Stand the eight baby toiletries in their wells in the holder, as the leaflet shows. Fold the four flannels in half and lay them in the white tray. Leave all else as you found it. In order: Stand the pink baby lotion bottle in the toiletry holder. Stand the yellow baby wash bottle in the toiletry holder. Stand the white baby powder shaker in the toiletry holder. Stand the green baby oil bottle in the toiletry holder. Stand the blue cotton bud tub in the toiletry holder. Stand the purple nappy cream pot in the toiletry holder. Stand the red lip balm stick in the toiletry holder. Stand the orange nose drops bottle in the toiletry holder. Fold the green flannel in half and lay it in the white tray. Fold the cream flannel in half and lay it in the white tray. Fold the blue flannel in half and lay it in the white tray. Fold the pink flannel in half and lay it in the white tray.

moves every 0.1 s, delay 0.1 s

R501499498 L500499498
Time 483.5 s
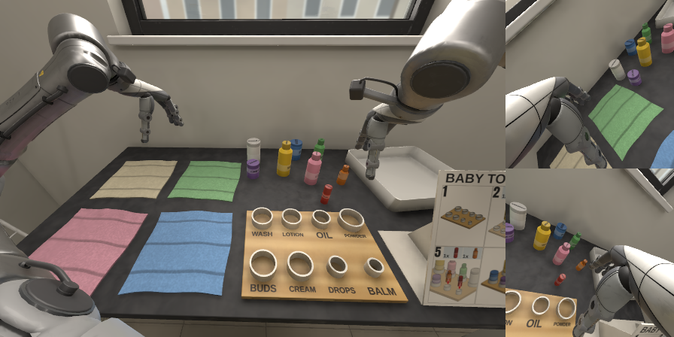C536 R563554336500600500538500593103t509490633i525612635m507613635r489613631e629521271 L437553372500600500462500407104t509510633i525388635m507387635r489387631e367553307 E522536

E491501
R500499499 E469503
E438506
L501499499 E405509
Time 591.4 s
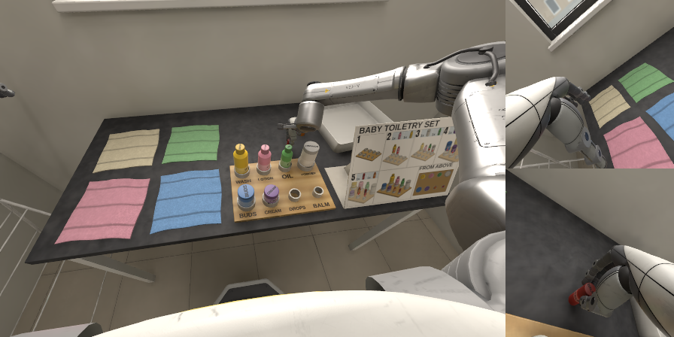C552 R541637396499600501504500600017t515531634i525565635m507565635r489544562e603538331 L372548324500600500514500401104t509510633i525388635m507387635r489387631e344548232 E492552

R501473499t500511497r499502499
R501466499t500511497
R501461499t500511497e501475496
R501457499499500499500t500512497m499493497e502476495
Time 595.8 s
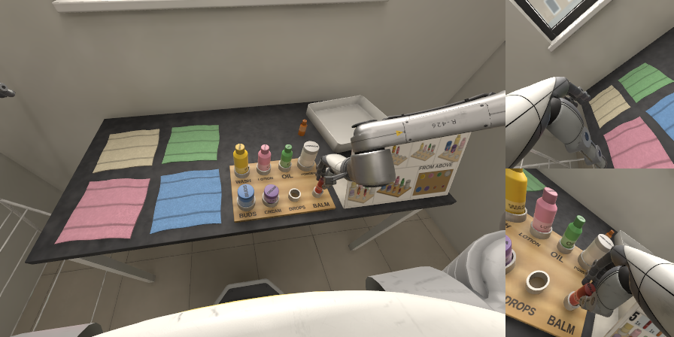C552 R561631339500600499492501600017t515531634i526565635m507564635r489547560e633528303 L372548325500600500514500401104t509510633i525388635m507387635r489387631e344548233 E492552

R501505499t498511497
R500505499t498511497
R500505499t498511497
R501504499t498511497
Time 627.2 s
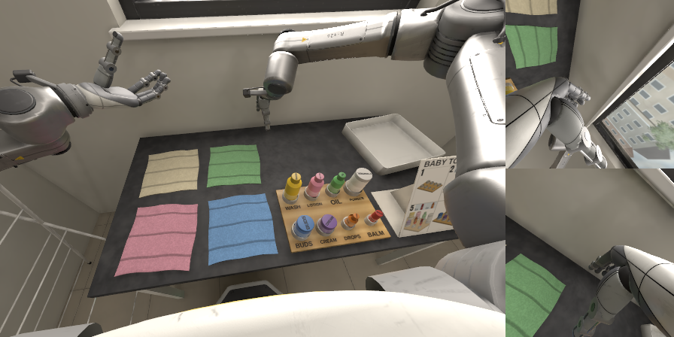C552 R510604393500600500487500599103t509490633i525610636m507612635r488613631e589523335 L442548362576458549490418444104t509510633i525388635m506387635r489387631e349549258 E492552

L552561499524532554500e520495553
L544563503518530549500e524491555
L533563507515526546500e528488555
L521559511513522544500e530485552
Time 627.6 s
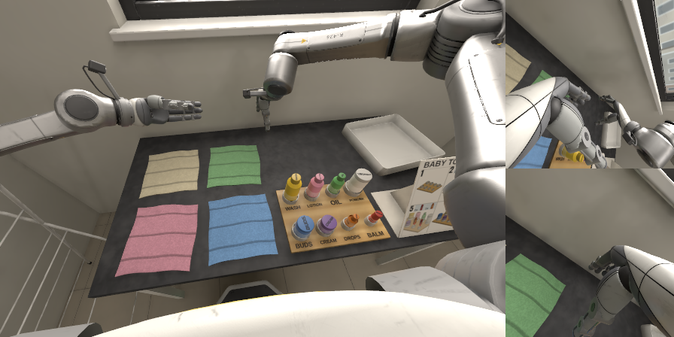C552 R510605392500600500487500599103t509490633i525610636m507612635r488613631e589523335 L464582361596528498513449415104t509510633i525388635m506387635r489387631e358547279 E492552

L509553515511519543500
L498545520511516542500
L490537524511514540500
L484526526510511537500
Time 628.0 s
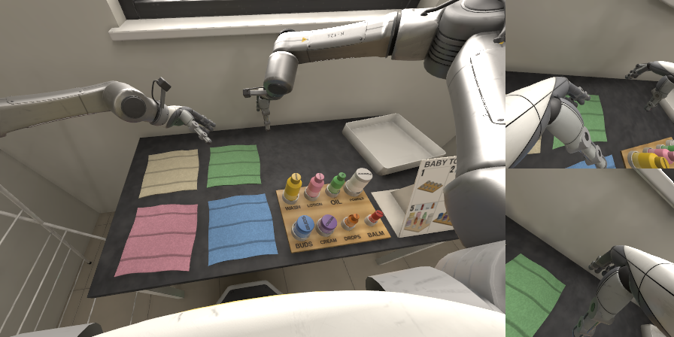C552 R510604392500600500487500599103t509490633i525610636m507612635r488613631e589523335 L463605369560579486513473405104t509510633i525388635m506387635r489387631e371539296 E492552

L481516527510508534500
L480508526510506530500
L481501524508505526500
L484497520507504521500
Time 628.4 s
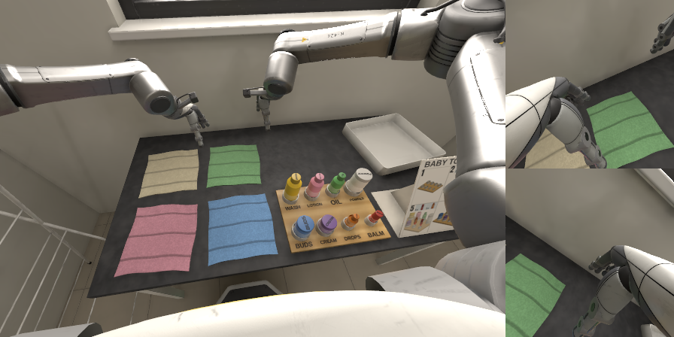C552 R510605392500600500487500599103t509490633i525610636m507612635r488613631e589523334 L452611381518598494510492401104t509510633i525388635m506387635r489387631e381532305 E492552

L488496515506502516500
L492496510504501511500e514491509
L496497505502501506500
hold
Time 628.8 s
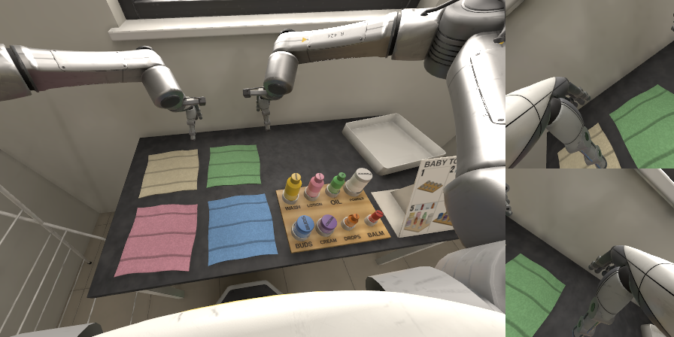C552 R510605392500600500487500599103t509490633i525610636m507612635r488613631e589523335 L447610387501600499508499400104t509510633i525388635m506387635r489387631e386528308 E492552

hold
hold
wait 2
L501498498
L501498497
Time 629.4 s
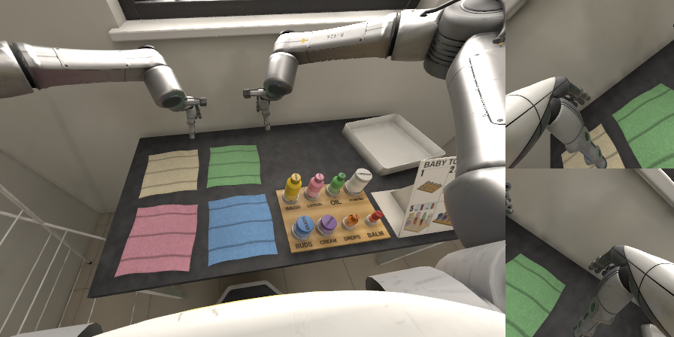C552 R510605392500600500487500599103t509490633i525610636m507612635r488613631e589523335 L447610387500600500508500400104t509510633i525388635m506387635r489387631e386528308 E492552

hold
hold
R500500499t500501501i500501500m500499500r500498500
R499504499 L501503499t500497501i500502501m500501500r500501500
R498508498t501504501m500498500 L502508499t500491502i500505501m500503500r500505500
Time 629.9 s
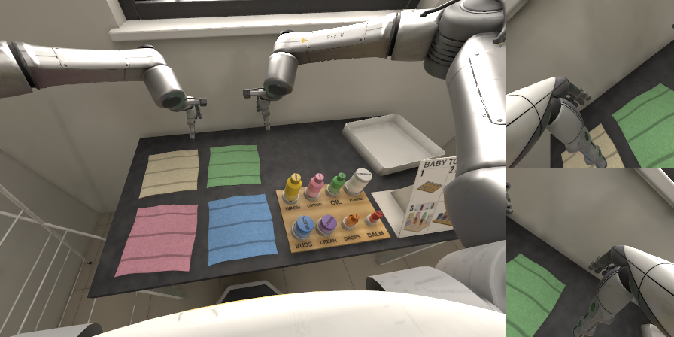C552 R509606392500600500487500599103t509490633i525611635m507612635r488612631e589523335 L447610387500600500508500400104t509509633i525388635m506387635r489387631e386528309 E492552

R498514498t500503501i500498500m499500500r500497500 L503513498t500498500i500502500r500503500
R497520498500501500500t500504501m500499500r500495500 L503518498t500498500r500505500
R496524498t500499500i500499500m500498500r500499500 L504522499t500488502i500503501m500505501r500504500
R495527498t500501500i500497500m500495500r500498500 L505525499501499500500t500499500i500496499m500503500r500503500
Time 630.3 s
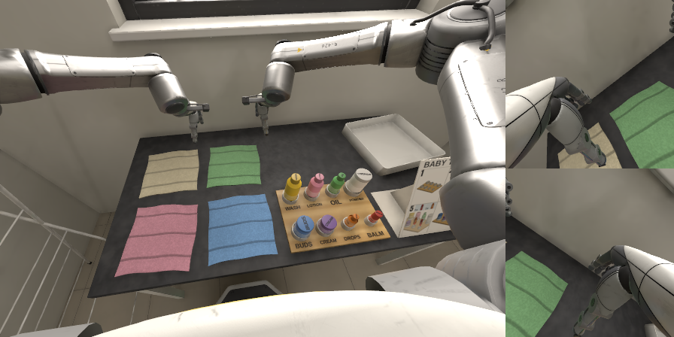C552 R508613392500600500488500599099t509494634i525609635m507611635r488608631e586528337 L448617387500600499508499400096t509505634i525395637m506390635r489392631e388532310 E492552

R495528499501501500500t501504500i500495500m500492500r500495500 L505526498t500499499i500498498m500505500r500504500
R495529498t501508500i500494500m500494500r500493500 L505526498t500502498i500502498m500505499r500507500
R495529498500501500500t502509500i500493500m500493500r500492500 L506526498t501496499i500505499m500508500r500505500
R495529498t501509500m500494500 L505526499t501492500i500504498m500509500r500505500
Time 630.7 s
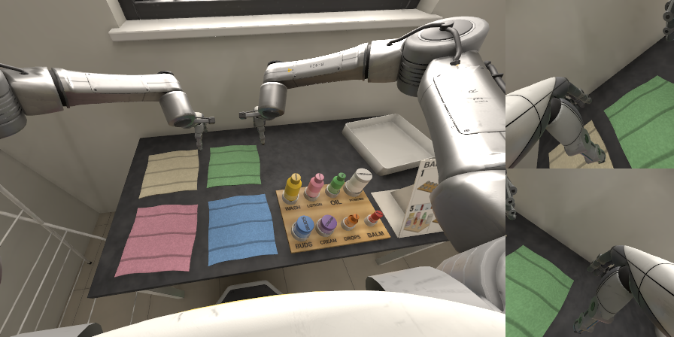C552 R506626392500600500488500599086t510500634i525603636m507603635r488602631e582536339 L450629387500600500509500400087t510500634i524398637m506397635r489399631e391540313 E492552

R495528498t502509500i500494500m500492500r500495500 L505526499t502490500i501505499m500510500r500505500
R495528497501501500500t501508500i500495500r500494500 L505526498t501495500i500508500m500505500r500506500
R494528498t501508500i500493500m500495500r500491500 L505526499t501495500i500510500m500505500r500508500
R495529498t500502500i500491500m500494500r500494500 L505526499t501495500i500510500m500505500
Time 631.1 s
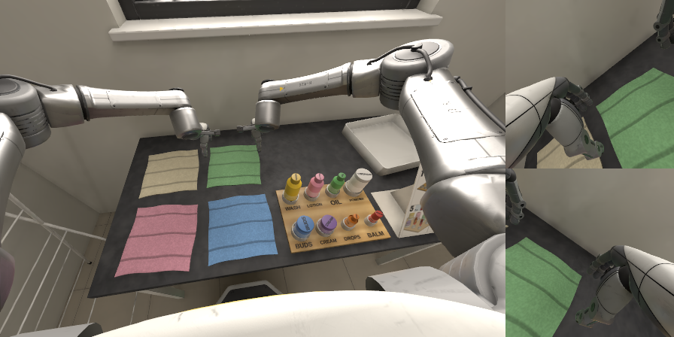C552 R503640391500600500490500599066t512512634i525594636m506594635r488593631e577545340 L453642387500600500509500400067t512491634i525407636m506408635r489407631e395547315 E492552

R496528498500501500500t500502500i500490500m500492500r500495500 L505526499t501496500i500505500m500505500r500505500
R497528498t500502500i500496500m500495500r500495500 L504526498t501496500i500504500m500505500r500505500
R497529498i500496500m500495500r500495500 L502526498t501496500i500504500m500505500r500505500
R499528498t501503500 L501526498t501496500r500504500
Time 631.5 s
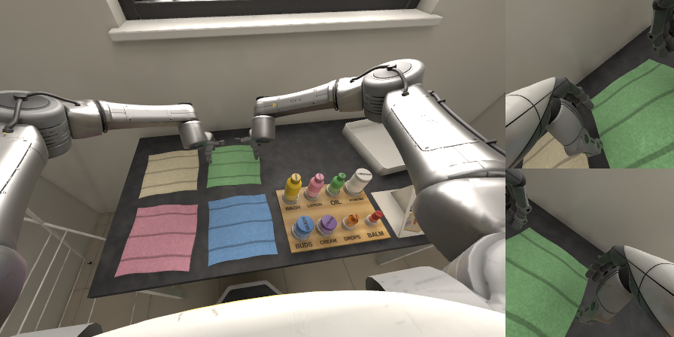C552 R502652391500600499491501600056t513514634i525586636m506587635r489587631e573554340 L454653387500600500509500400056t513486634i525414636m506413635r489413631e398556316 E492552

R500524499t501503500r500498500 L500522499t500497500m500501500
R500519499t500504500i500498500 L500517499t501489499i500506499m500503499
R501514498t500509498i500495499m500497499 L500512498t500499500i501500500m500501500
R501508499t500501500i500500499m500499500 L500507499i500499500
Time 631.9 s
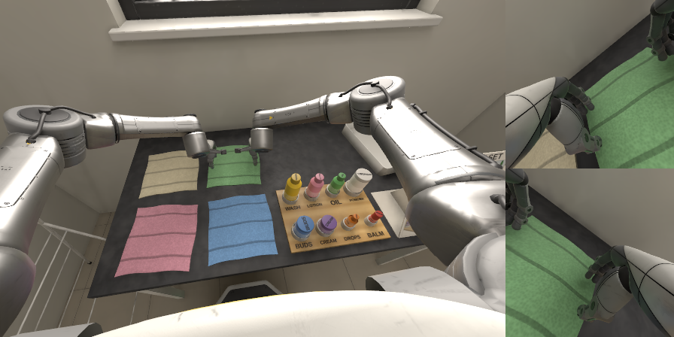C552 R502663391500600500491500600046t513520634i525582635m506584635r489584631e571560340 L454663387500600500509500400043t514478633i525419635m506418635r489416631e401561316 E492552

R500503499i500502500 L500502499m500499500
Lm500499500
R500499498m500501500
hold
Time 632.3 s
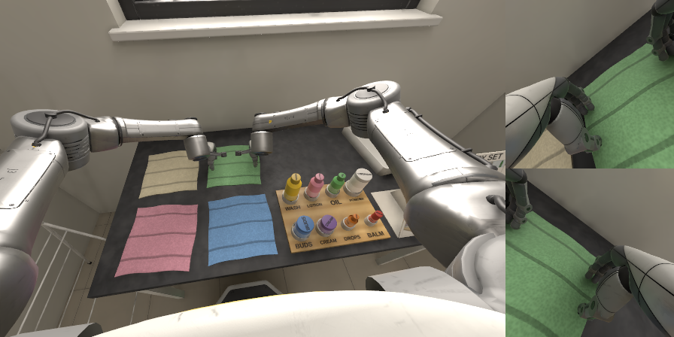C552 R502664391500600500491500600049t513518634i525584635m506584635r489584631e570561340 L454663387500600500509500400049t513482634i525417635m506416635r489416631e401562316 E492552

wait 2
R500500499 L501501499
R500502499 L500502499
R500503499 L500503498
R501503499 L500503498
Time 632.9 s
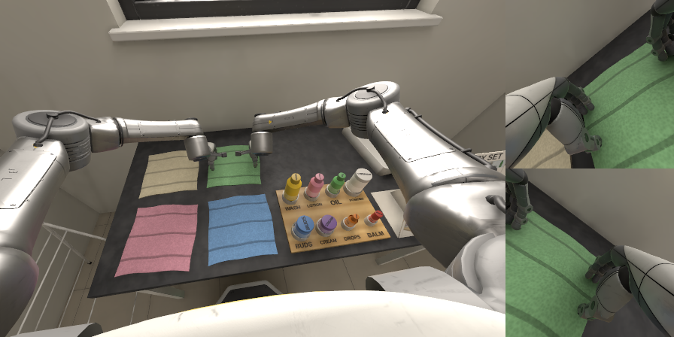C552 R502664391500600500491500600049t513518634i525584635m506584635r489584631e570562340 L454664387500600500509500400049t513482634i525417635m506416635r489416631e401563316 E492552

L500504499
L500503499
R500499499 L500502499
R500500499 L500502499i500499500
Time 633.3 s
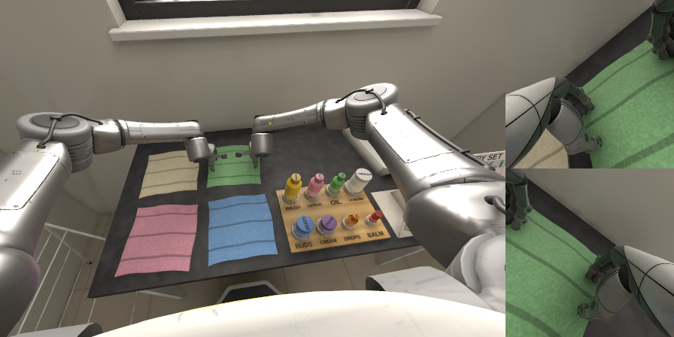C552 R502665391500600500491500600049t513518634i525584635m506584635r489584631e570562340 L454666387500600500509500400049t513482634i525417635m506416635r489416631e401564316 E492552

R500501499
R500501499 L500502498
hold
R500501499
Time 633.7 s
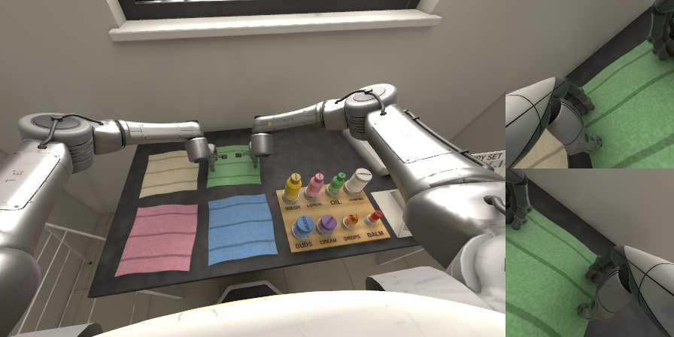C552 R502666391500600500491500600049t513518634i525584635m506584635r489584631e570563340 L454666387500600501509501400049t513482634i525417635m506416635r489416631e402564316 E492552

Lm500499501
R500501499 Lt500500501
Rt500499499
Ri501500500 Li501498501
Lm501500501
Rm500500501
hold
Rt500500501 Li500498500
Ri500501500 Lt500500499m500499500
R500502499
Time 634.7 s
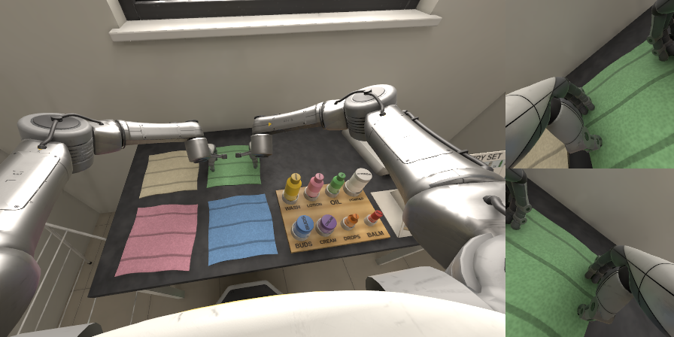C552 R502666392500600500491500600049t513518634i525583635m506583636r489584631e569563340 L454666387500600501509501400049t513482634i525417636m507416635r489416631e402564316 E492552

hold
Lt500501500
Li500498500
Rt500502500i500500501m500499500r500497500 Lt500499500i500501500r500503500
Rt501507499i500497500m500498499r500494500 Lt500493500i500504500m500502500r500506500
Rt501513498i500494499m500496499r500494500 Lt501486498i499508499m500504499
Rt501515497i499492498m500495499r500496500 Lt501482497i499511498m500506499r500504500
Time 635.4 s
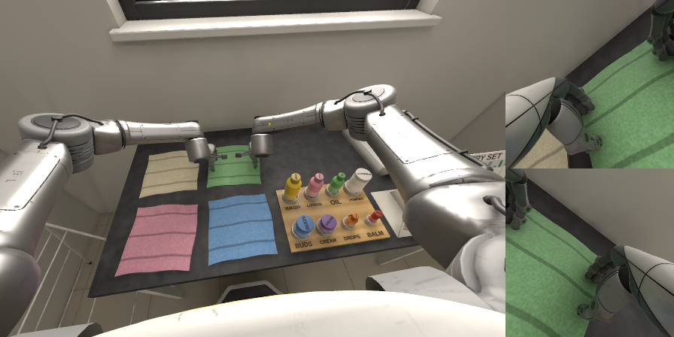C552 R502666392500600500491500600046t514520634i525582636m506583635r489580631e569563340 L454666387500600501509501400047t514480634i525417636m507417635r489420631e402564316 E492552

R500501498t501519496i499489498m500493499r500497500 Lt502479495i499514497m500508498r500503500
Rt500514497i499490499m500493499r500497500 Lt500487497m500507499r500504500
R500501497t500513497i500492499m500492499r500497500 Lt500492499i500509499m500507500r500505500
Rt499505499m500493499r500496500 Lt498500501i500504500r500505500
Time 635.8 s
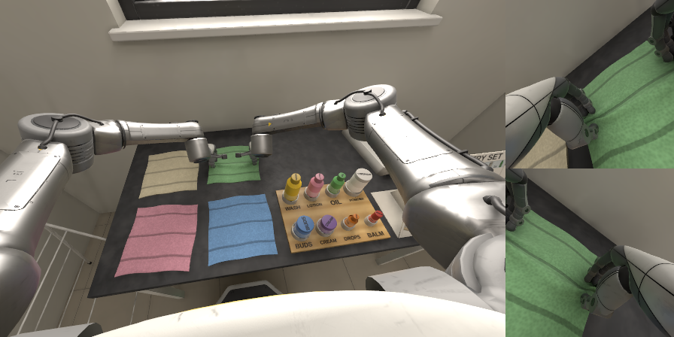C552 R502666392500600500491500600020t517538631i524572634m506577634r489576631e569563340 L454666387500600501509501400018t517460630i524429633m507424634r489425631e402564316 E492552

R501501497t498499501i500498500m500495500r500495500 L500502498t498504502r500504500
Rt498495503i500500501r500495500 Lt498505502i500501500m500503500r500504500
R501502498t498493503i500501501 Lt498506502i500500501r500503500
Rt498494502r500497500 Lt498505502m500502501
